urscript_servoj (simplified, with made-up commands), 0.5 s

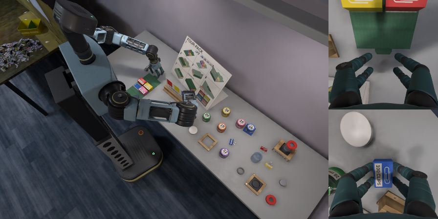R joints 73 36 -122 84 78 -53 -82, 424 -223 20, -6 -7 -100, -75 67 0, 36, tips 19 -26 131, 19 26 131, -19 26 131, -19 -26 131. L joints 39 41 -71 90 50 -72 -29, 437 196 38, 5 0 -100, -21 98 -1, 47, tips 19 32 131, 19 -31 131, -19 -32 131, -19 31 131. Torso joints 862. Base. Camera 59 -713 1233, 19 45 -87, 85 -52 -8
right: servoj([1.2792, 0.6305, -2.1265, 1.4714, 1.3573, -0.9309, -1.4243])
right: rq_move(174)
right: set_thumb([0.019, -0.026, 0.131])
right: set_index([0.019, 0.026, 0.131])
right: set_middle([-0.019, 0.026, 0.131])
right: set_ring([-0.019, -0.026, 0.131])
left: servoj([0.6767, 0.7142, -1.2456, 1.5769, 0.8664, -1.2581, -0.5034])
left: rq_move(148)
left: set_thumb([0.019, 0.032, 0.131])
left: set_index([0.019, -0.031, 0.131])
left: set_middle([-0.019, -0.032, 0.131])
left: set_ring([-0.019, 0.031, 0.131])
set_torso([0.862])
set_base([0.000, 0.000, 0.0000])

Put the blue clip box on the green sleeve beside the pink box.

right: servoj([1.3839, 0.6901, -2.1445, 1.5994, 1.3769, -0.9841, -1.3957])
right: rq_move(208)
right: set_thumb([0.019, -0.018, 0.129])
right: set_index([0.019, 0.012, 0.127])
right: set_middle([-0.019, 0.013, 0.127])
right: set_ring([-0.019, -0.014, 0.127])
left: servoj([0.7030, 0.7577, -1.2238, 1.6716, 0.8944, -1.3250, -0.4800])
left: rq_move(147)
left: set_thumb([0.019, 0.031, 0.131])
left: set_index([0.019, -0.032, 0.131])
